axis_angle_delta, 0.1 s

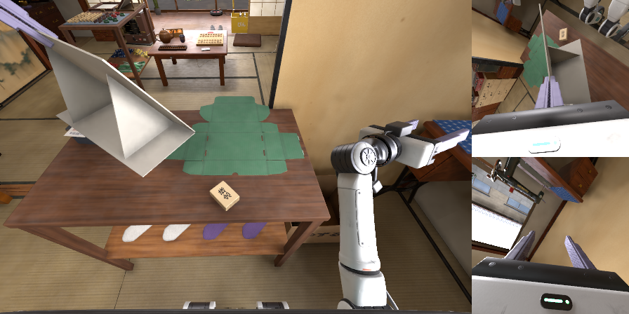R 481 -470 979, 38 -92 -4, 84 36 -39, 80. L 542 354 1152, 16 -58 -80, -72 49 -50, 3. Base. Head 0 50. Camera 147 0 1276, 64 0 -77, 0 -100 0

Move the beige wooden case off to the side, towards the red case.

right position: 2.2 1.8 -1.0; rotation: -0.54 0.48 0.69 9.5
left position: 2.2 1.5 0.2; rotation: -0.05 0.00 1.00 9.4; gripper: 0.0
base: 0.0 0.0 0.0
head: -0.2 -0.1
